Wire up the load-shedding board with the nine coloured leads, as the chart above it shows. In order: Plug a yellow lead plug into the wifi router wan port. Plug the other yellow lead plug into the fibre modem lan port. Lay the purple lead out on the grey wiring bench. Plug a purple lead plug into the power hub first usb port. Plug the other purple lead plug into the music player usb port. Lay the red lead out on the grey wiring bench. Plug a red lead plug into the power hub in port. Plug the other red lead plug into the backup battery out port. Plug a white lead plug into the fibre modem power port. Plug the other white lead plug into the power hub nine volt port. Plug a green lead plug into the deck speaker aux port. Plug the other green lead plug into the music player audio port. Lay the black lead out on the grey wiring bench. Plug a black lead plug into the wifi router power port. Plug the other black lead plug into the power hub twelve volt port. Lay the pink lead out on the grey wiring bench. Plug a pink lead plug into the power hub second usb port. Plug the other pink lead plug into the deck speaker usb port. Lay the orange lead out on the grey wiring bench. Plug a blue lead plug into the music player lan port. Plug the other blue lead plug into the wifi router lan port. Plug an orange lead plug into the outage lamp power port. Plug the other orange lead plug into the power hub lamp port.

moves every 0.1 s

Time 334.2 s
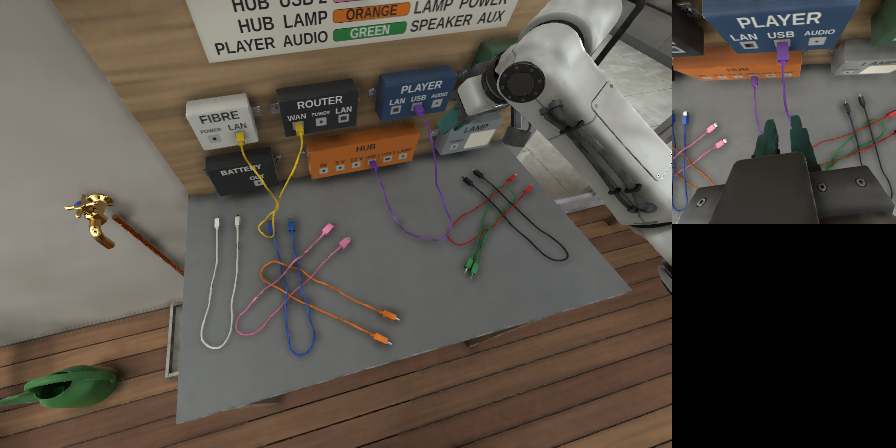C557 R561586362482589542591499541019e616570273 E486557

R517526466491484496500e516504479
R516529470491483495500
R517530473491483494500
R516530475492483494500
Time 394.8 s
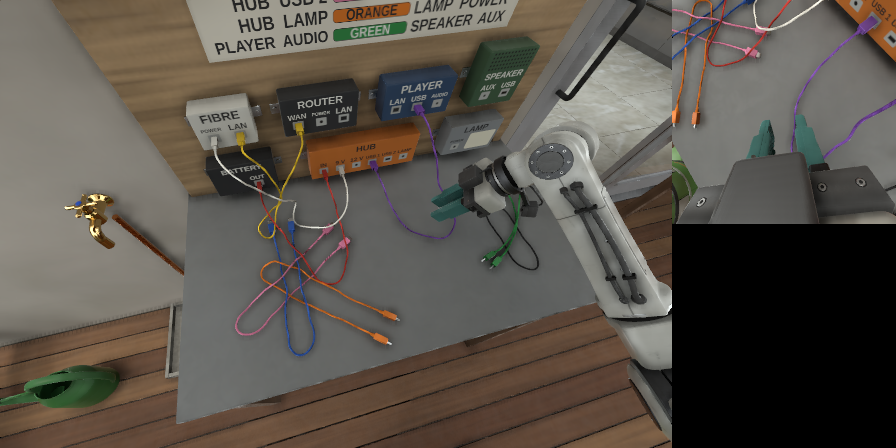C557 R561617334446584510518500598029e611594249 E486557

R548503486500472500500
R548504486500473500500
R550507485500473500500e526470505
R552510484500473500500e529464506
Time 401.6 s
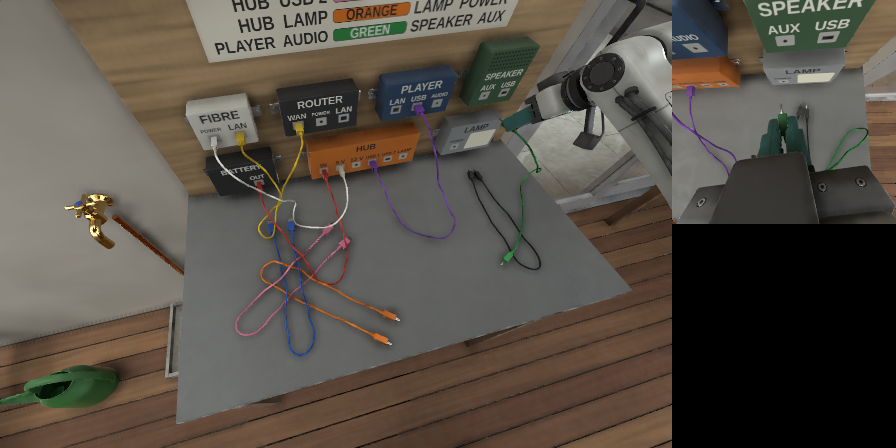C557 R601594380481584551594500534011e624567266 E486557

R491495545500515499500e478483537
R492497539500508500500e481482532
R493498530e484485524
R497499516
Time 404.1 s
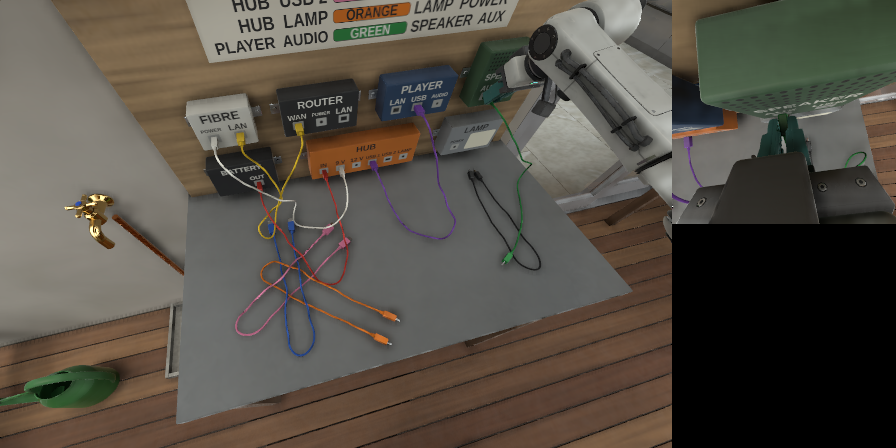C557 R597593400487583554597500524011e611558284 E486557

hold
hold
R499499499500500500515
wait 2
R500499499
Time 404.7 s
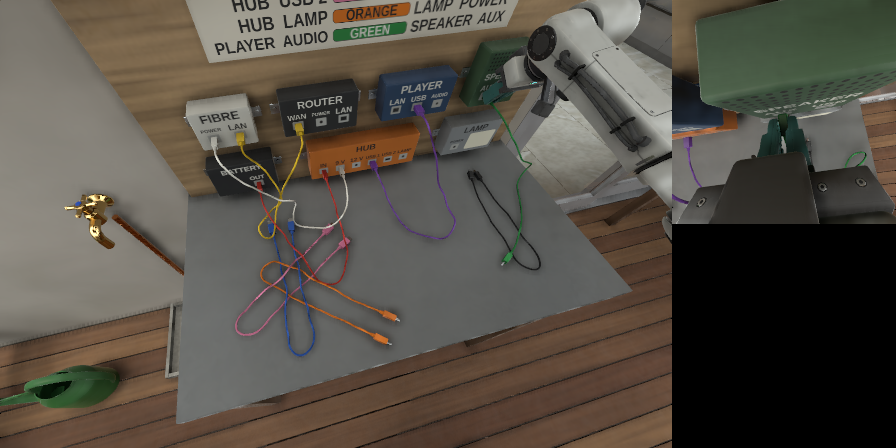C557 R596593400487583554597500524011e611558284 E486557

hold
hold
hold
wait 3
R503488490500500500503
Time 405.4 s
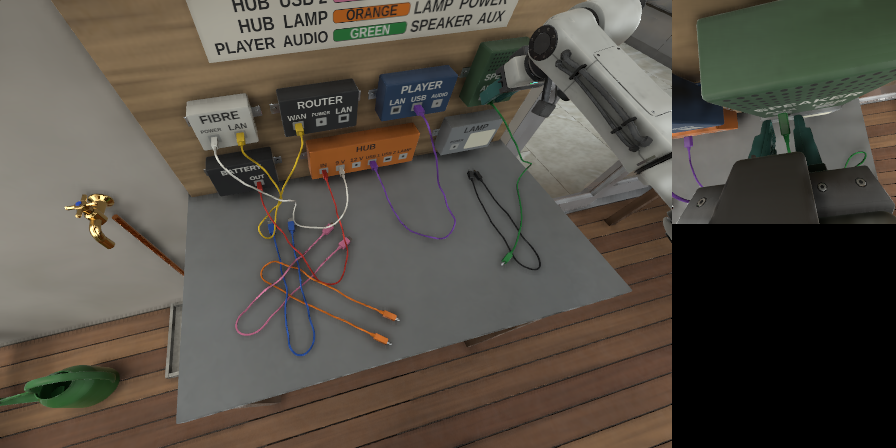C557 R597593400487583554597500524026e612558284 E486557

R506477478e520500483
R510474464500496500500e529501473
R511480455500490500500
R512490453500483501500
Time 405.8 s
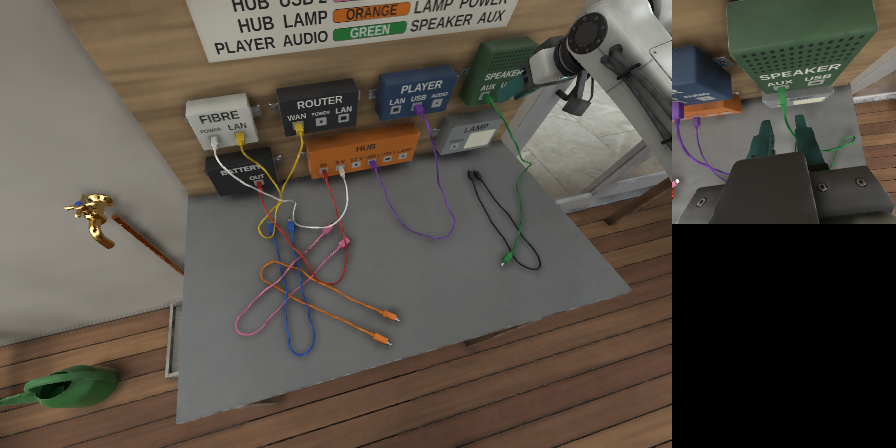C557 R600584387484583553595499530029e622560274 E486557

R510500455499476501500
R508508459499473500500
R507512462500472500500e515503476
R506515465500472500500e512502480
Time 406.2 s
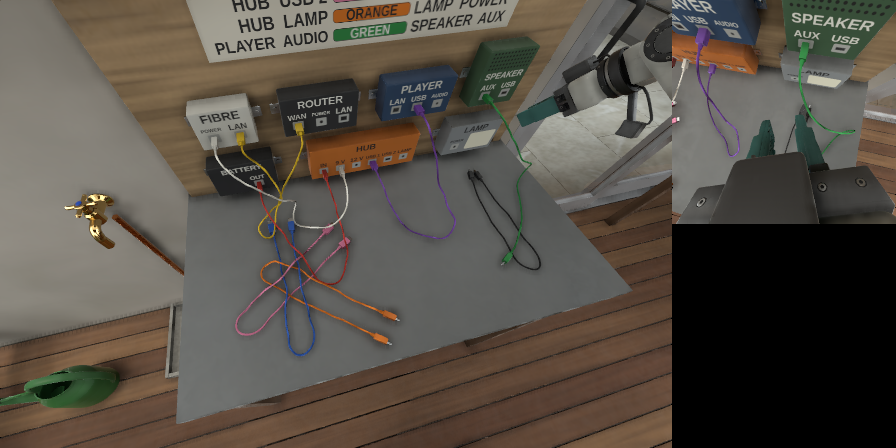C557 R603585371468583546582500558029e629563262 E486557

R505516467499472500500e509500485
R503517470499472500500
R504517471499473500500
R504518472499473500500
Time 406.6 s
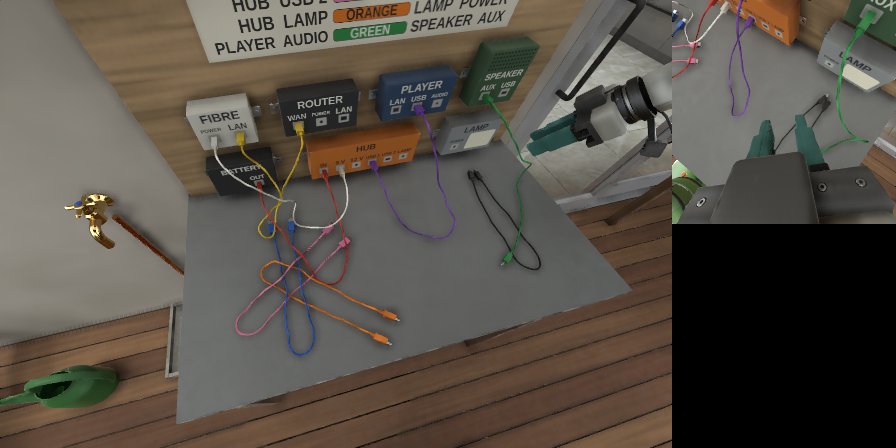C557 R605592358453583529552500585029e632564257 E486557

R503518473500473500500
R502518474500473500500
R503518473499473500500e501497502
R503519474499473500500e500496503
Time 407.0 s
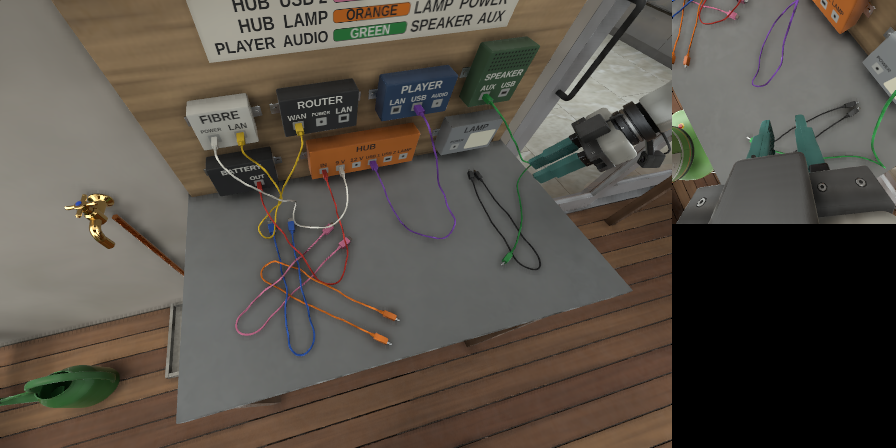C557 R606601345445583506511500599029e632564257 E486557

R503520474500473500500e499499503
R502521474500472499500e499498503
R502523473500473499500e504491501
R503525473500473500500e506485502
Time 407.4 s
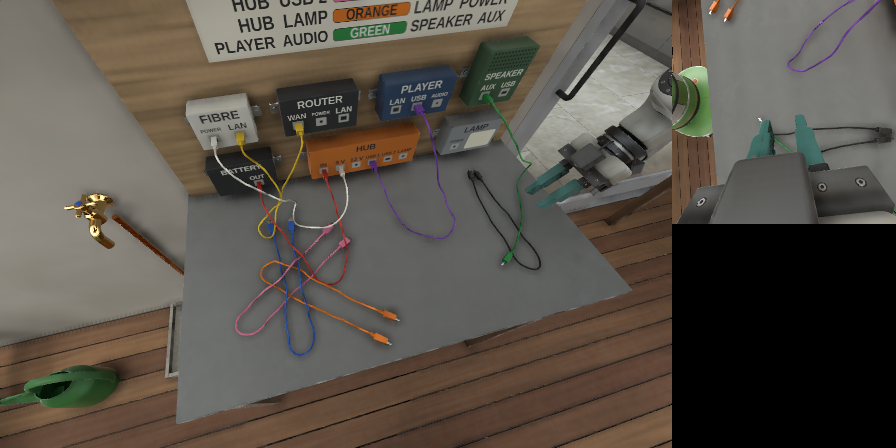C557 R607610334448584484471500596029e633562257 E486557

R504528473500473500500e503491502
R503532475500474500500e499499504
R502535478500476499500e498499505
R502533484500482499500e496501505
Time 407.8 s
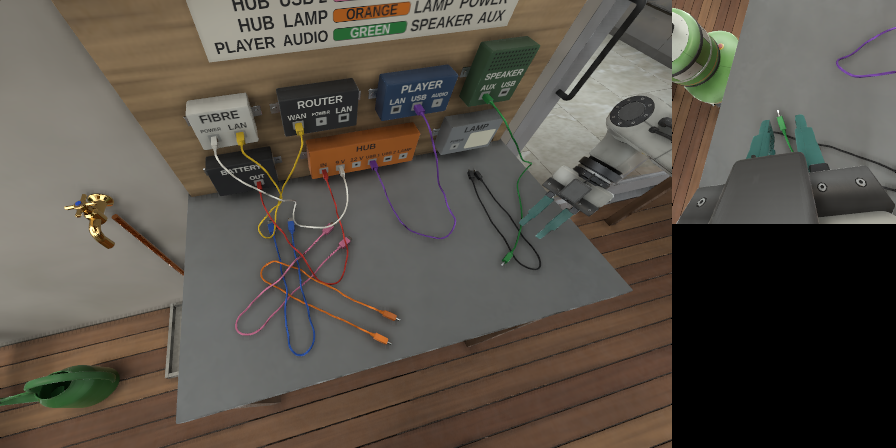C557 R608621325455583468442500581029e633560259 E486557

R501527491500489500500e494506504
R500516496500495500500
R500505499
hold
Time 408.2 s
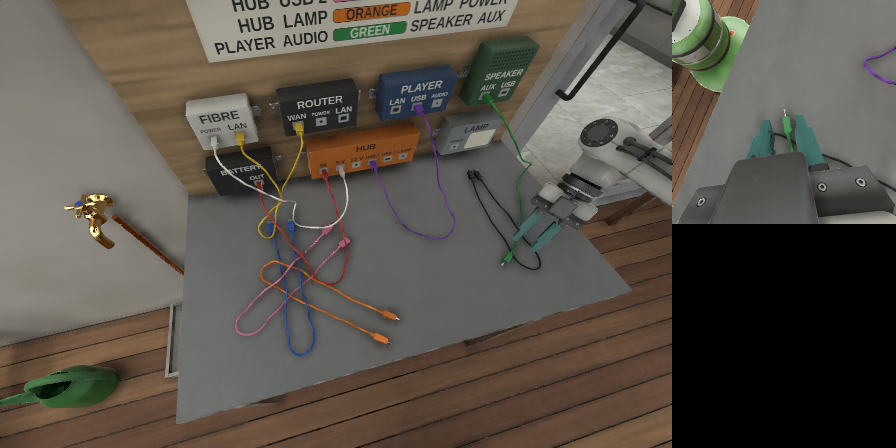C557 R609631321461584462430500572029e631562260 E486557

hold
R500509499500500500491
R501519499
R500525499
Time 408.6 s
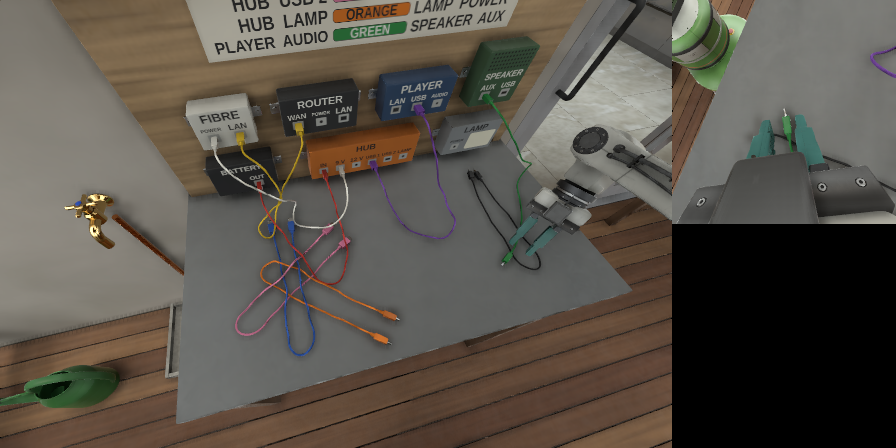C557 R609636321461584462430500572029e630563260 E486557

R500525499
R500522499
R500517500
R500509500
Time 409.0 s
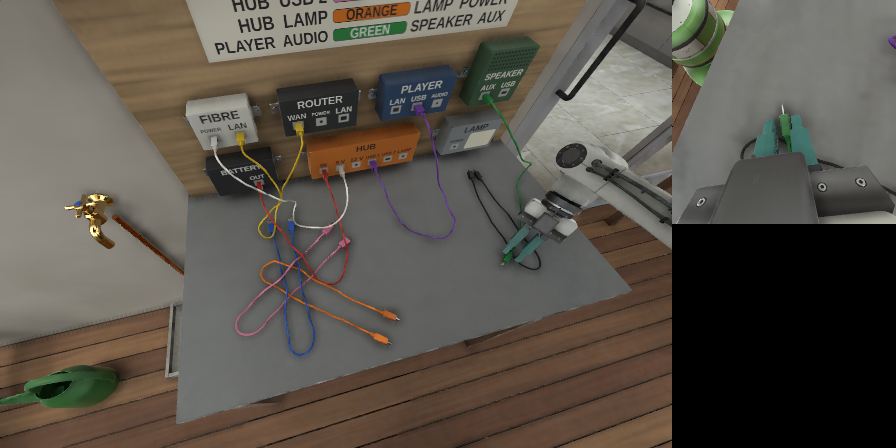C557 R609644321461584462430500572020e627568262 E486557

hold
R501500500
R501500500500500500480
hold
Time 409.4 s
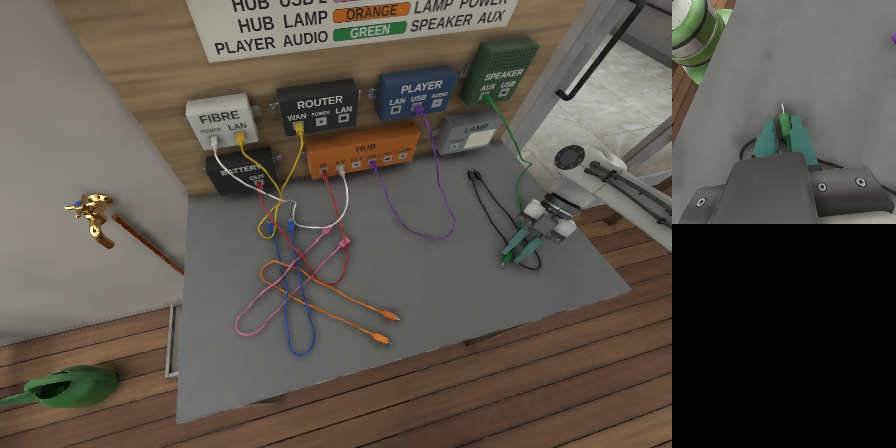C557 R609645321461584462430500572020e626568262 E486557

hold
hold
hold
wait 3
R498483501500501500500e507490498
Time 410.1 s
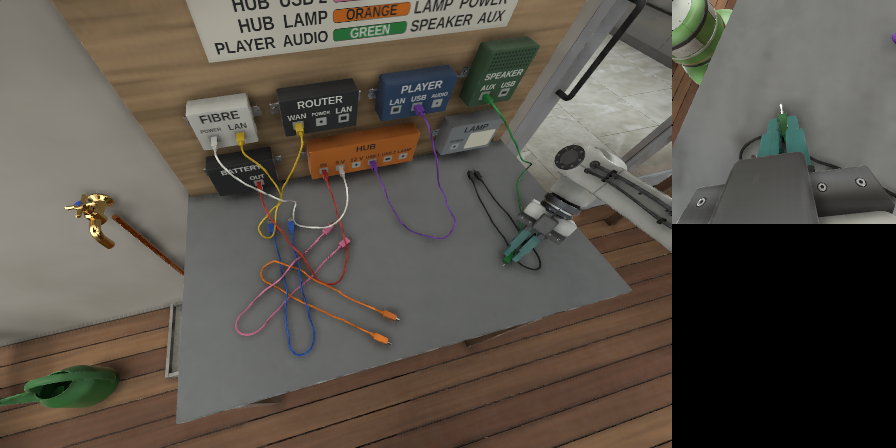C557 R609645321461584462430500572011e626568262 E486557

R496467503500503500500e513484495
R493456507500512500500e516484489
R489455511500521500500e515488485
R486457515500526500500e513490485
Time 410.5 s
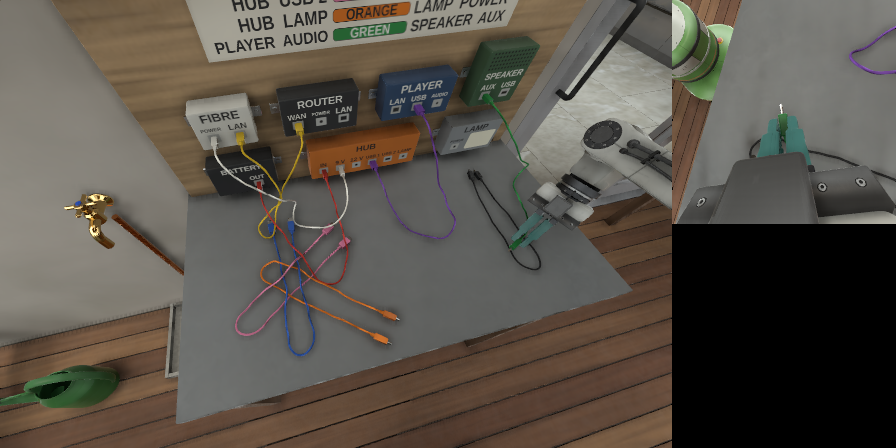C557 R606629324456584469443500582011e632562258 E486557

R484463517500527501500e510494486
R482470518500527501500e508498487
R482473518500527501500e507498488
R482476518500527501500
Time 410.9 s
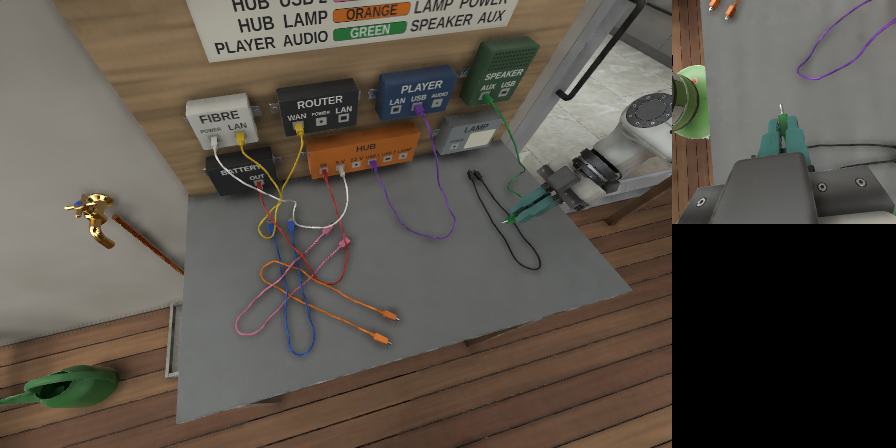C557 R599615331447584488479500598011e636560252 E486557

R481477519500528501500
R481480519500528501500
R480482520500527501500
R481483521500527501500e500502498
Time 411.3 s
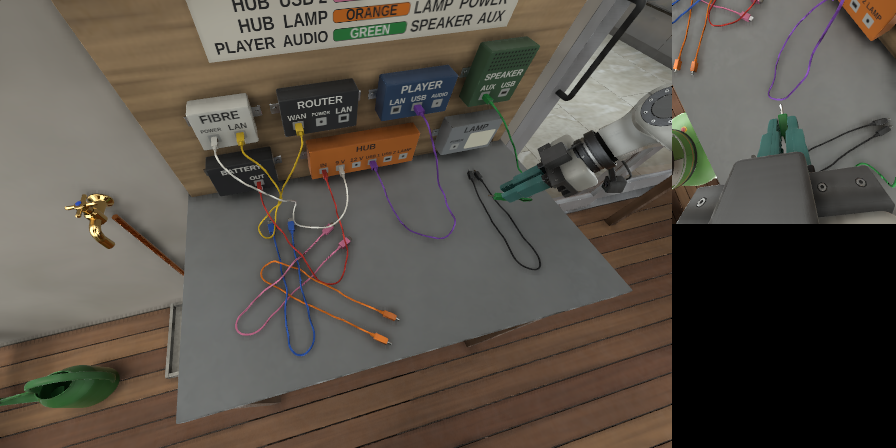C557 R591607339446584510519500598011e637562249 E486557

R481483522500527500500e500500499
R482484523500527500500e498502502
R482486524501527501500e496504506
R482487526501527501500
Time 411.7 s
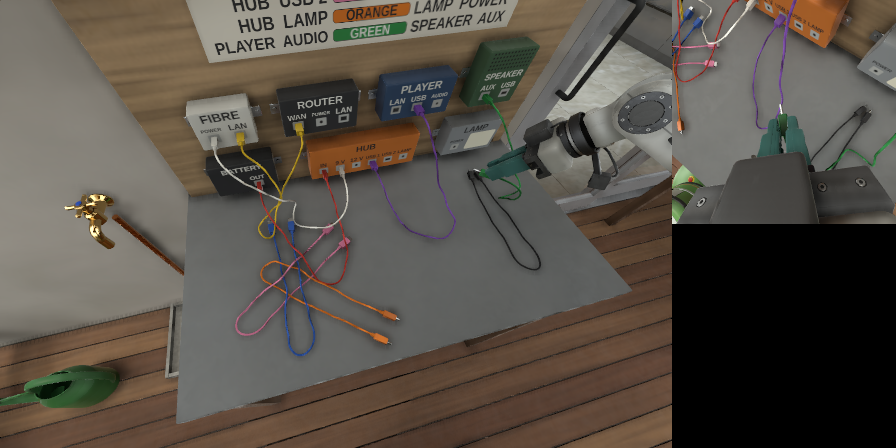C557 R584600349454583530555500584011e636562250 E486557

R482487527500527500500
R483488530500528500500
R483489532500528500500
R483491536501527500500
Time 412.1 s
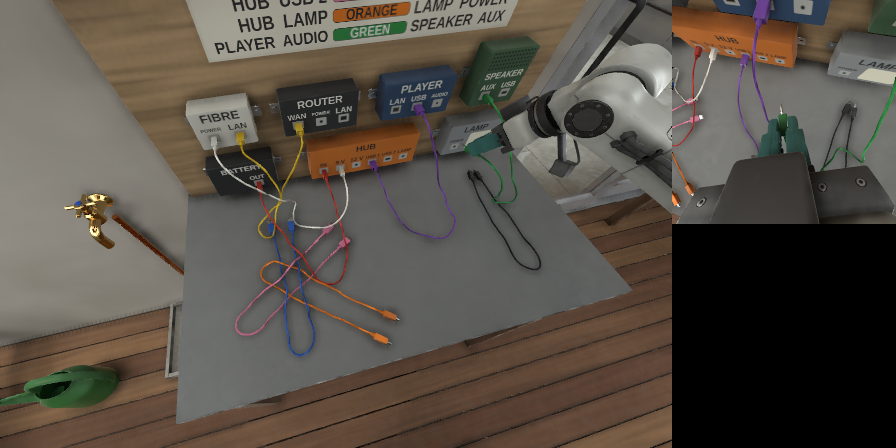C557 R576595362469583546583500556011e631563259 E486557

R483492540501526500500
R484494543500522500500e472494540
R485495544500517500500e472489539
R488497538501510500500e476489532
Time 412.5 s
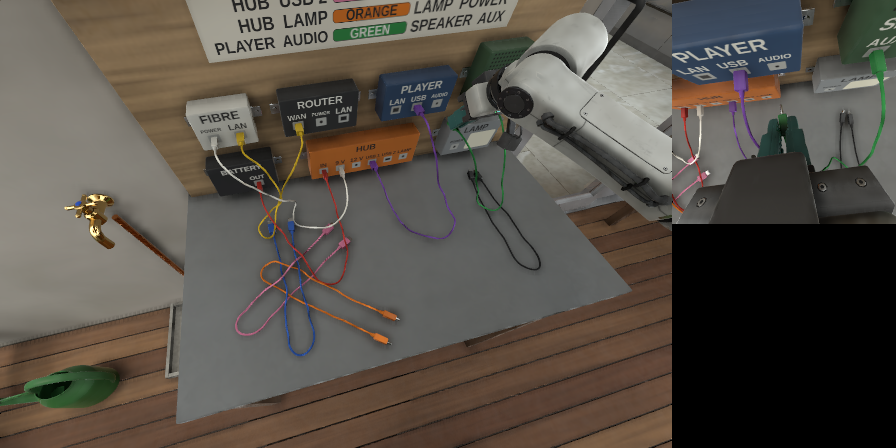C557 R570593377483583553596500530011e620562275 E486557

R492498529
R497498516
R499499506
R500500501
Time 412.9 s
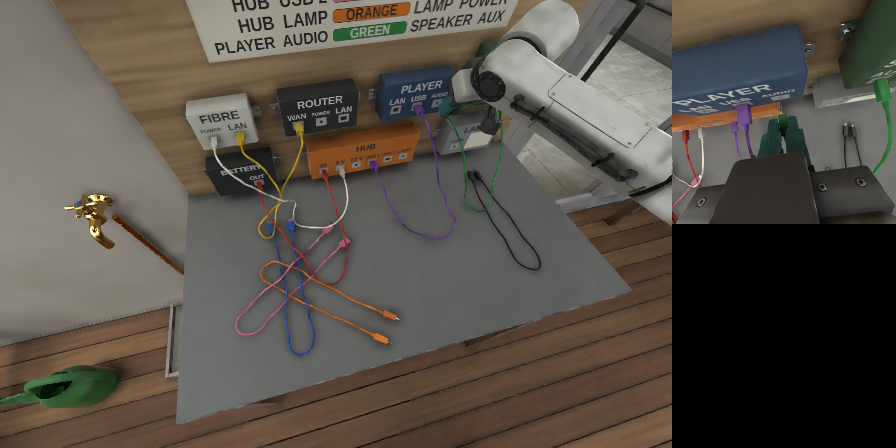C557 R567592387486583555597500524011e615559281 E486557

hold
hold
hold
R499500502
R499499505
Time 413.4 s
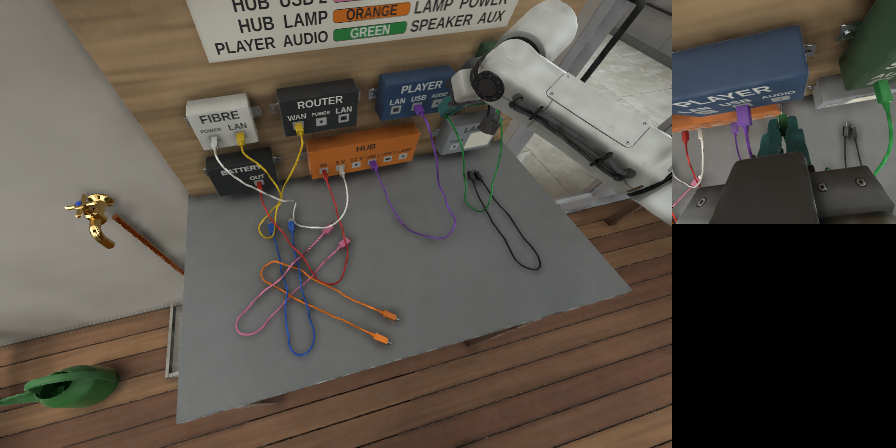C557 R567592388486583555597500524011e615559281 E486557

R498499507
R499499507
R498499507501500500500
R497499508
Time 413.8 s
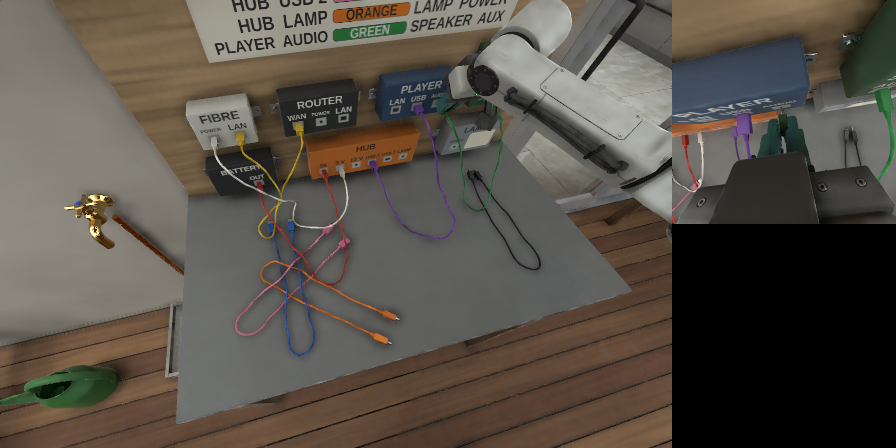C557 R566592391487583555597500524011e613559284 E486557

R497499509
R497499509
R497499511
R497500512
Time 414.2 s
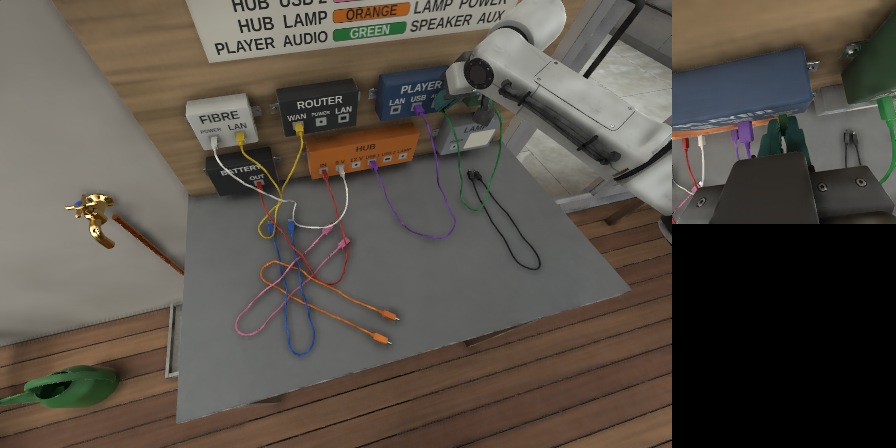C557 R566592393487584553597500524011e611557286 E486557

hold
hold
R499499504
R500499499
